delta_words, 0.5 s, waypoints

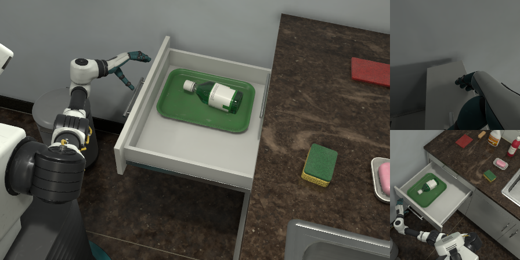R -141 1039 1111, 77 63 0, 38 -46 81, 96, tips 15 -13 123, 21 106 124, 4 107 126, -12 107 122, -28 103 103. Camera 1710, 5 77 63, 100 -7 0

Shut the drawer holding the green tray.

R right 2 down 1 away 1 tipaway 0t499499500i500500500m500500500r500499500l500501499
